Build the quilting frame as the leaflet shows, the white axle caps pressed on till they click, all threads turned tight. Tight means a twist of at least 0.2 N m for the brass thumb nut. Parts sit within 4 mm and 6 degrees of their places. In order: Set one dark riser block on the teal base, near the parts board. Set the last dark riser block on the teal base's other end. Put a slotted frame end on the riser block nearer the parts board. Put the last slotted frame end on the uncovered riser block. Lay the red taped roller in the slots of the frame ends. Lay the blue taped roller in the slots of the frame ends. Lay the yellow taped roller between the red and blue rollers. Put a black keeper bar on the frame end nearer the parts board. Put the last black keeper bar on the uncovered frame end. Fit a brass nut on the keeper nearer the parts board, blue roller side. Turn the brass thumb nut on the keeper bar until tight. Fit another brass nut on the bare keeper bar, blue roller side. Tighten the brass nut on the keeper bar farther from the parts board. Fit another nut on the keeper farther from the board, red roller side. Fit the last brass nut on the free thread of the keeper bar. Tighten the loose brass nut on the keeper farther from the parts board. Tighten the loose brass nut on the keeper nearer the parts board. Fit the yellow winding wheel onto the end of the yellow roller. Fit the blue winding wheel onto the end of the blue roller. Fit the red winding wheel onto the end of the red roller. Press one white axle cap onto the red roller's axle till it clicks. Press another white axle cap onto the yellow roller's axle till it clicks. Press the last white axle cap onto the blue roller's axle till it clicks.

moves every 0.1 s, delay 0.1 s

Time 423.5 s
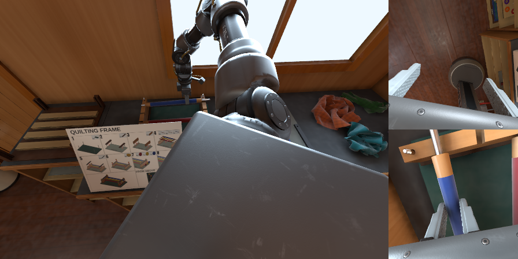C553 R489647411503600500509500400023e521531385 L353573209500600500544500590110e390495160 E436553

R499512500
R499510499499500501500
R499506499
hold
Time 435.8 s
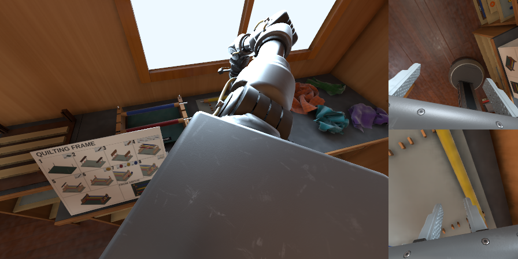C553 R556652437502600508496492600037e562550378 L353573209500600500544500590110e391495160 E436553

R485506493497497501500e496509502
R485505494497496501500e495509502
R484502496498496501500e495507502
R483502496498496500500
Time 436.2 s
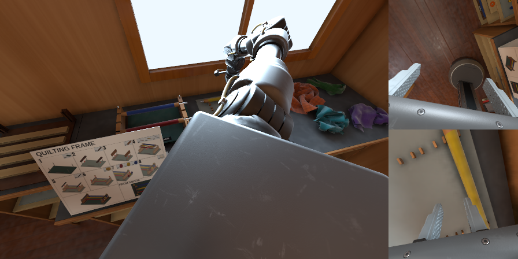C553 R550654435501600504492496600037e561552379 L353573209500600500544500590110e391495160 E436553

R482501496498496500500
R483499498498496500500
R483497499499496501500
R484497499499496501500e494503503
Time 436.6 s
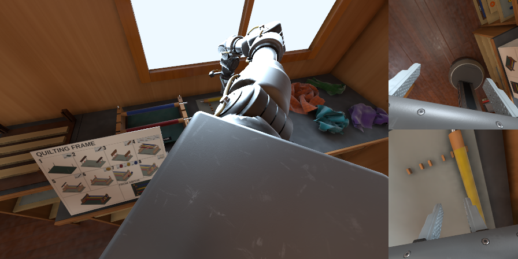C553 R543654434500600502486498599037e558556380 L353573209500600500544500590110e391495160 E436553

R486496499499496500500e494502503
R487495500499496500500e493502503
R487495500499496500500e494501503
R489495500499497500500e494498503
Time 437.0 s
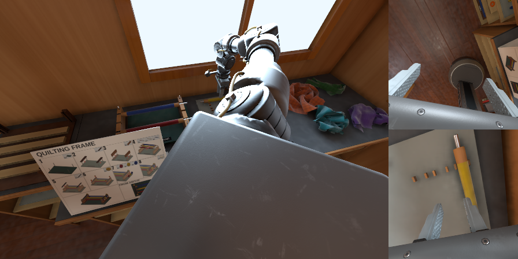C553 R538653434500600501481499598037e556557381 L353573209500600500544500590110e391495160 E436553

R491495501500497500500e495498502
R493495501e496498502
R495497500500498499500e497499502
R495497500e497499501
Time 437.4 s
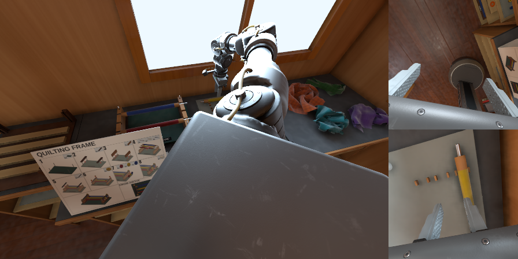C553 R534651434500600500477500597037e554556381 L353574209500600500544500590110e391495160 E436553

R495498500500499500500e498500501
Re499499501
hold
R500499500
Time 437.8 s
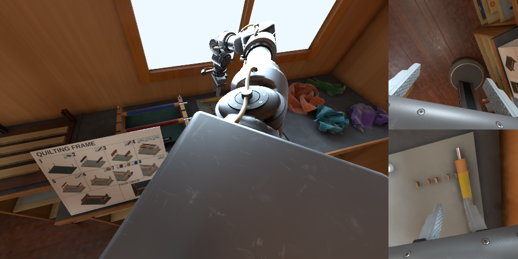C553 R533650434500600500476500597037e553556382 L353573209500600500544500590110e391495160 E436553

hold
hold
R499505504
R498512509
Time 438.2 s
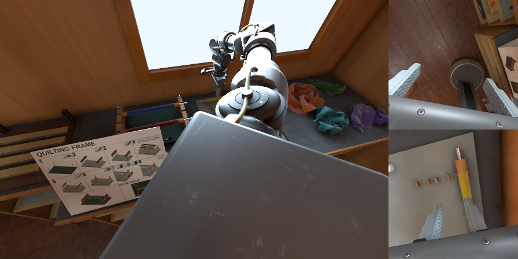C553 R533650434500600500476500597037e553556382 L353573209500600500544500590110e391495160 E436553

R496522515
R496528517
R496526514
R498519509
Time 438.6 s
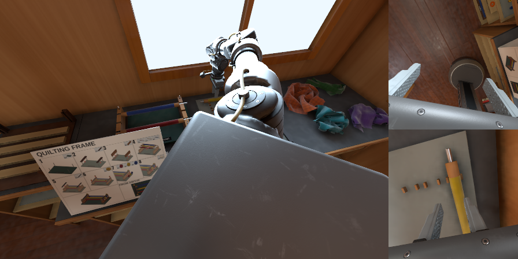C553 R532659440500600500476500597037e542562384 L353573209500600500544500590110e391495160 E436553

R500510504
hold
hold
R500499500
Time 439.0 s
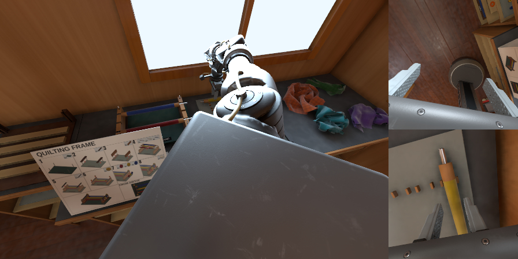C553 R531663441500600500476500597037e536567384 L353573209500600500544500590110e391495160 E436553

hold
R501502501
R504505501e498503501
R507510502e495507500
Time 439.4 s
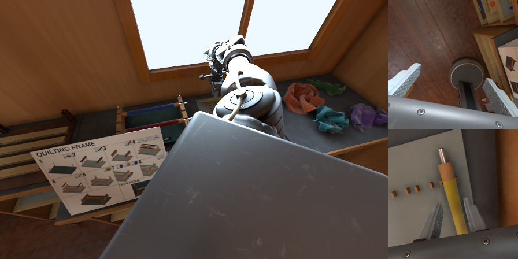C553 R532664442500600500476500597037e535567384 L353573209500600500544500590110e391495160 E436553

R508515502e493512499
R506517502e492514498
R503515501e495511498
R501509501e497506499
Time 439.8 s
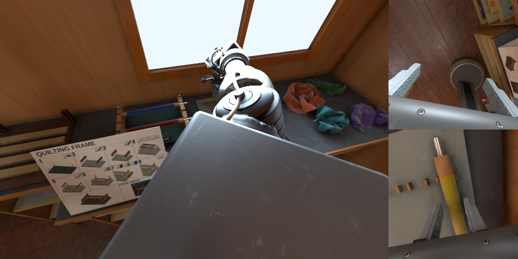C553 R534669442500600500476500597037e532572383 L353573209500600500544500590110e391495160 E436553

R500504500e499503499
Re499501500
hold
hold
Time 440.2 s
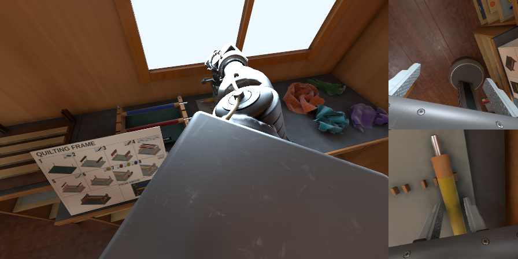C553 R534671443500600500476500597037e532573383 L353573209500600500544500590110e391495160 E436553

hold
R500500500500500500463
hold
hold
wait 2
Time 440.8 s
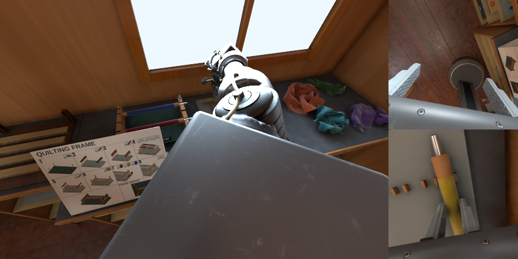C553 R534671443500600500476500597023e532573383 L353573209500600500544500590110e391495160 E436553

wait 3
R500491499
R498481498
R493465495
R485455491
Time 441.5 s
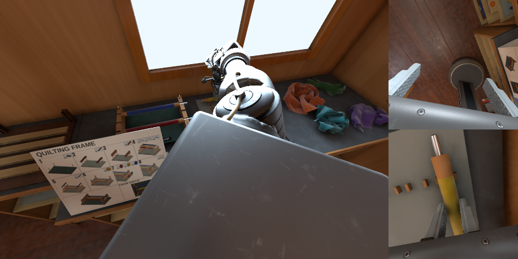C553 R534668442500600500476500597023e534569384 L353573209500600500544500590110e391495160 E436553

R475453485
R466457480499499500500
R461463478
R458466477
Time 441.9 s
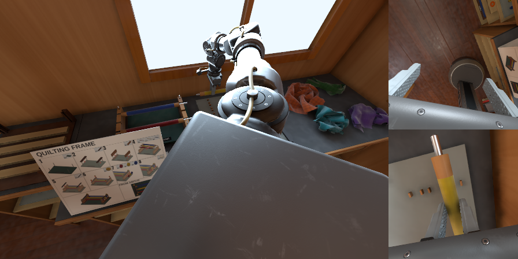C553 R525651437500600501476500597023e544556384 L353573209500600500544500590110e391495160 E436553

R457468476
R456469475
R455474474
R452480473
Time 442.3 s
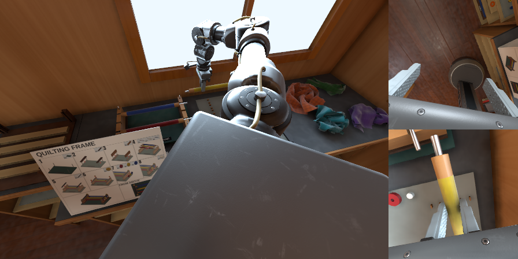C553 R507636427500600500476500597023e545551384 L353573209500600500544500590110e391495160 E436553

R451489472e479493504
R449495471e474490505
R449500471e470487505
R449502471500499500500e466488504
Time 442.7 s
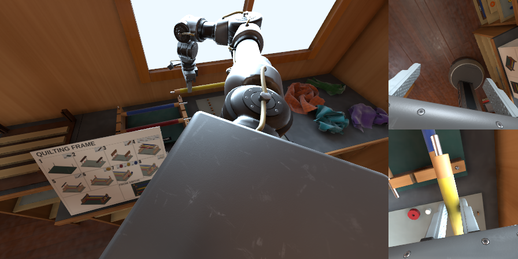C553 R490632417500600500476500597023e538549385 L353573209500600500544500590110e391495160 E436553

R451503471e462491502
R450504471
R450504471e457493499
R450504471e455494497
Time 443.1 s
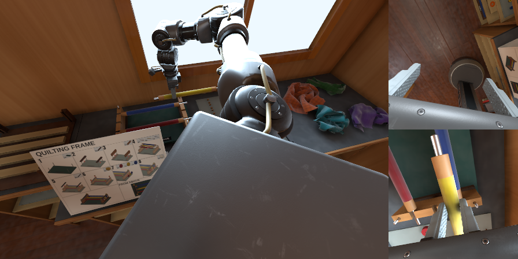C553 R469633406500600500475500597023e523545386 L353572209500600500544500590110e391495160 E436553

R450504472e454496495
R450506471
R450507471
R450507472
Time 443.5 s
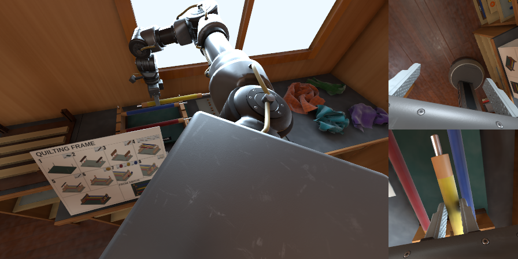C553 R449635394500600500475500597023e505544384 L353573209500600500544500590110e391495160 E436553

R451509472
R456510475
R467509480
R478507487
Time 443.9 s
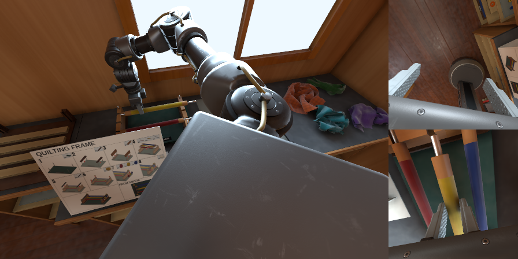C553 R430639384500600500475500597023e486547379 L353573209500600500544500590110e391495160 E436553

R490503494
R497501498
hold
hold
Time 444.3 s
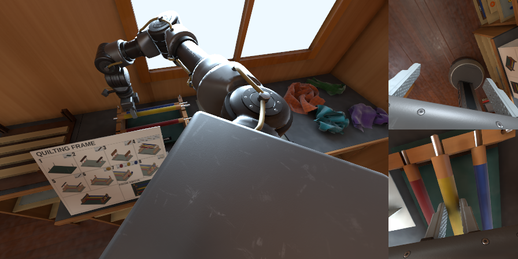C553 R424641380500600500475500597023e480548376 L353573209500600500544500590110e391495160 E436553

hold
R501505500501500498500
R502512500501500497500
R502516500501500497500
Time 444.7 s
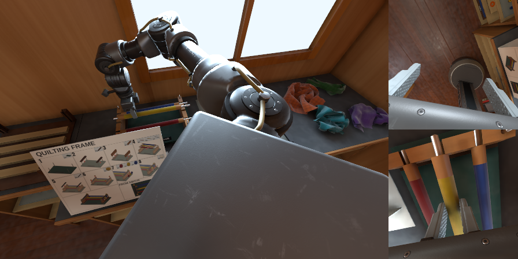C553 R425642380500600500475500597023e480549376 L353573209500600500544500590110e391495160 E436553

R501515500501500497500
R501509500
R500504499
hold
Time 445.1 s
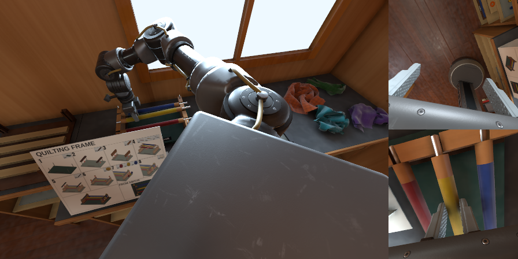C553 R425648380504600501475500597023e477552374 L353573209500600500544500590110e391495160 E436553

R499499499
hold
R499499500
R499500500
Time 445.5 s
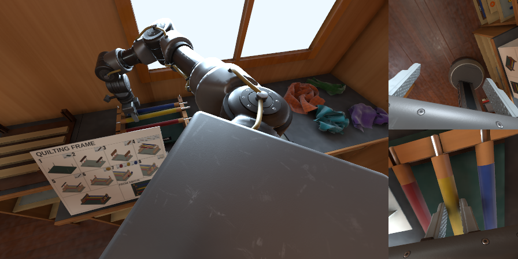C553 R425648380504600501475500597023e476552374 L353573209500600500544500590110e391495160 E436553

R499500499500500500500
R500504499499500502500
R500508500499500504500
R501510500
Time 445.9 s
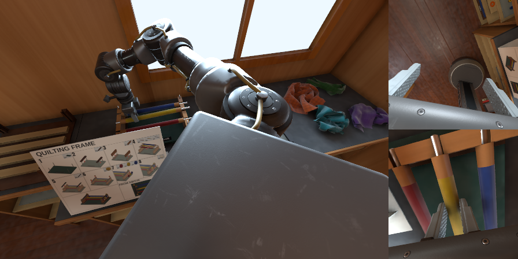C553 R424649380502600500475500597023e478553375 L353573209500600500544500590110e391495160 E436553

R501509500500500502500
R500505500
R500504500
hold
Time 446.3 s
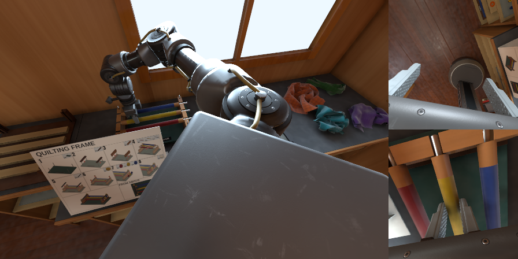C553 R424651380500600501475499597023e478555376 L353573209500600500544500590110e391495160 E436553

hold
R500498500
R501492500
R501484500
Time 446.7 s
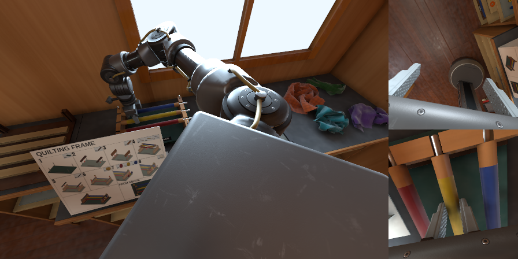C553 R424651380500600501475499597023e479554375 L353573209500600500544500590110e391495160 E436553

R501478500
R501479499
R501483499
R501491500
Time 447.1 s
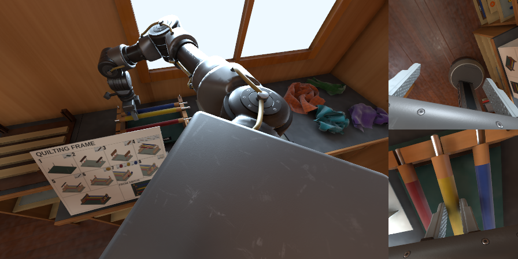C553 R424644380499600500475499597023e481550376 L353573209500600500544500590110e391495160 E436553

R500496501
hold
hold
hold
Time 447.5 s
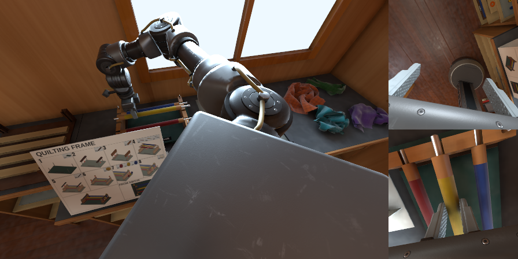C553 R425642380499600500475500597023e481549376 L353573209500600500544500590110e391495160 E436553

R501505499500500498500
R502510500500500497500
R502514500501500496500
R502513501501500497500
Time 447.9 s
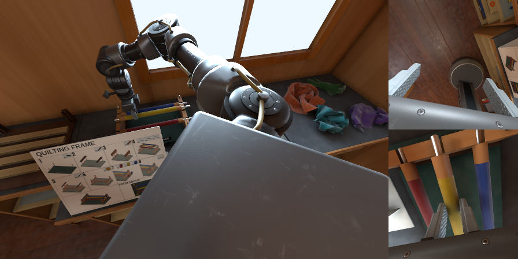C553 R425645380501600500475500597023e479551376 L353573209500600500544500590110e391495160 E436553

R502509500
R501503500
R499500499
R499499499500500499500
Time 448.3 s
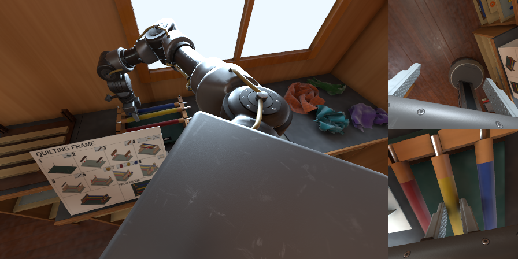C553 R426648380503600501475500597023e478552375 L353573209500600500544500590110e391495160 E436553

hold
R498499500
hold
R499500499
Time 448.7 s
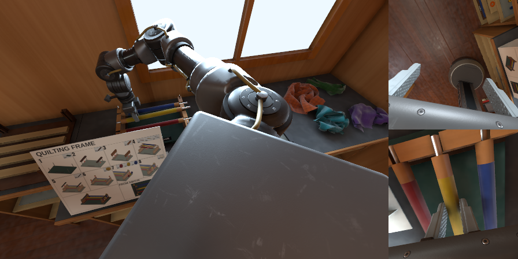C553 R425648380504600501475501597023e477552374 L353573209500600500544500590110e391495160 E436553

R500504499500500502500
R500508500500500504500
R502511500499501503500
R502510500499501502500
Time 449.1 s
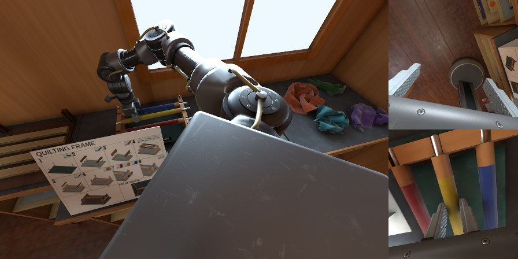C553 R424649380501600501475500597023e478554375 L353573209500600500544500590110e391495160 E436553

R501506500
hold
hold
hold
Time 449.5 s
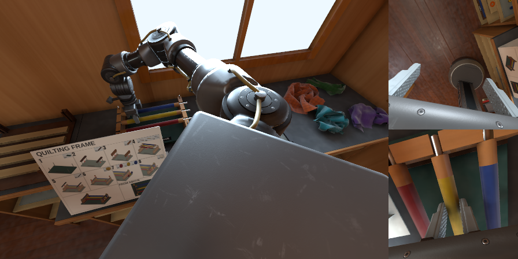C552 R425651381500600500475500597023e479555376 L353573209500600500544500590110e391495160 E436553

R500498500
R500492500
R500484500
R500478499e503484502 Le499500500
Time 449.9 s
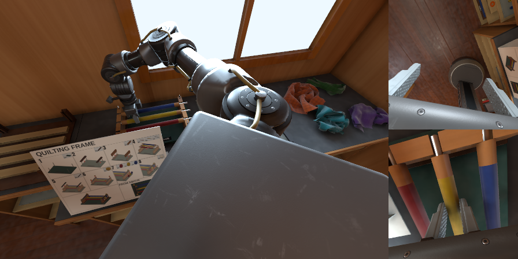C553 R425650380499600500475500597023e480554376 L353573209500600500544500590110e391495160 E436553

R500478499e501485501
R500483499e501488502
R501491500
hold
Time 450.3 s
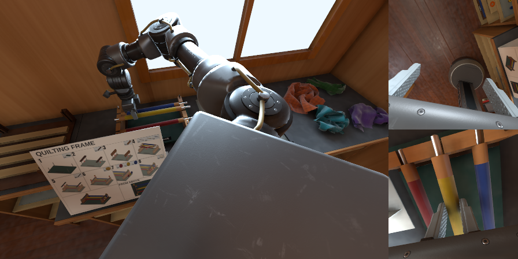C553 R425642380499600500476500597023e481549377 L353572209500600500544500590110e391495160 E436553

hold
hold
R500499499
hold
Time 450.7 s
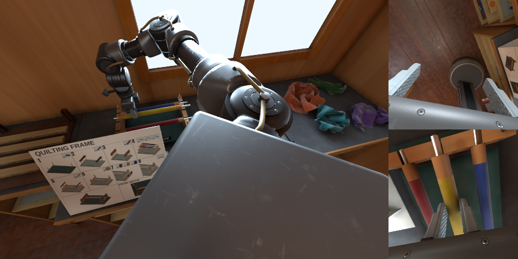C553 R425641380499600499476500597023e481548376 L353572209500600500544500590110e391494160 E436553

hold
R499499499
hold
hold
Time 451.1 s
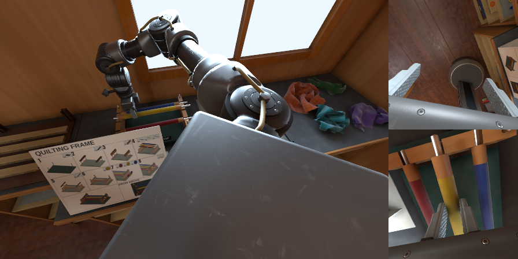C553 R424641380499600500476500597023e481548376 L353572209500600500544500590110e391494160 E436553

hold
R501505500501500499500
R501511500501500497500
R501515500501500496500
R500513500501500496500
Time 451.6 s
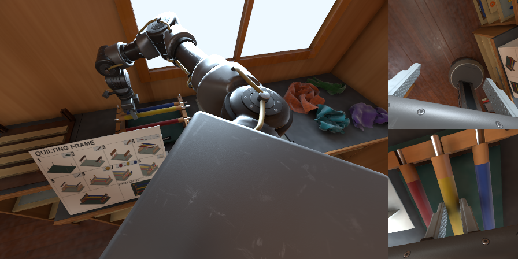C553 R424644380501600500476500597023e479549376 L353572209500600500544500590110e391495160 E436553

R500508500
R499503499
hold
R499499499
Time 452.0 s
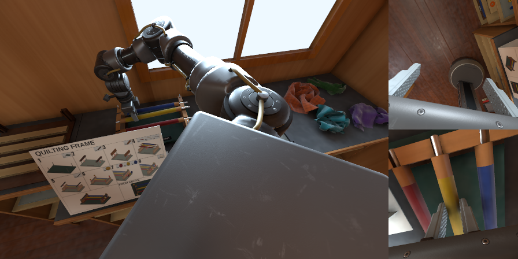C553 R424647380504600501476500597023e476551374 L353572209500600500544500590110e391495160 E436553

hold
R498500499
hold
R498501499
R498505499500500502500
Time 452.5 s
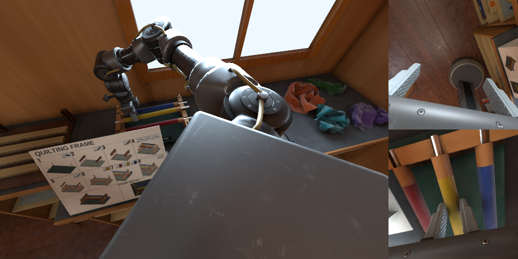C553 R424647380504600501476500597023e475551374 L353572209500600500544500590110e391495160 E436553

R498509499499500504500
R498511499
R499510500499500503500
hold
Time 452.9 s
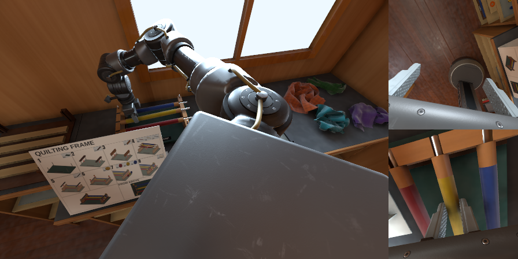C553 R424649380501600500476500597023e477553375 L353572209500600500544500590110e391495160 E436553

hold
hold
hold
hold
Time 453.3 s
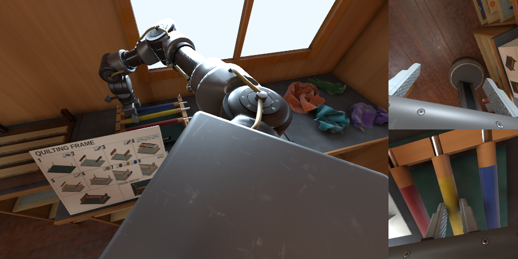C552 R424649380500600500476500597023e478553376 L353572209500600500544500590110e391495160 E436553

R499502500
R499496500
R500487500
R500479500
R501478499
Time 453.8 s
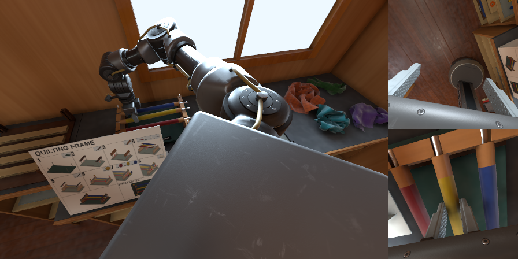C553 R424647380499600500475500597023e480550376 L353572209500600500544500590110e391494160 E436553

R502483499
R501490500
hold
hold
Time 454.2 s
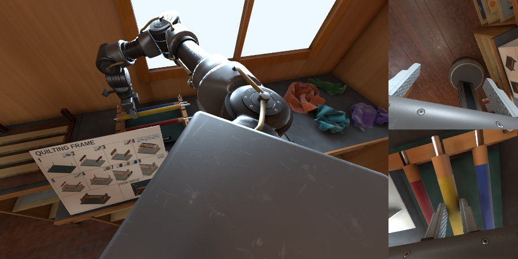C553 R424641380499600500476500597023e481548377 L353572209500600500544500590110e391494160 E436553

hold
hold
R501499499
R501500499
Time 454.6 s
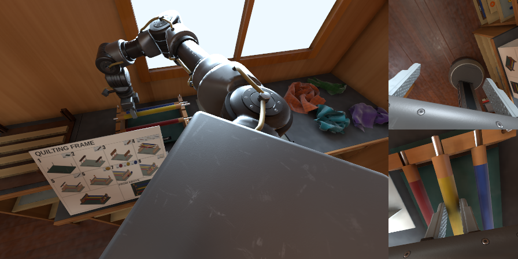C553 R424641380499600500476500597023e481548376 L353572209500600500544500590110e391494160 E436553

R502505500
R503511501500500499500
R504514501
R504513501
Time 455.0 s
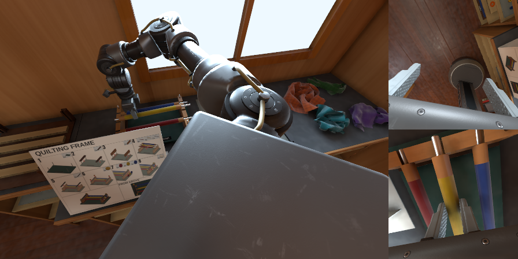C553 R425644380500600500476500597023e481550376 L353572209500600500544500590110e391494160 E436553

R502508500501500499500
hold
R499500499
R499499499
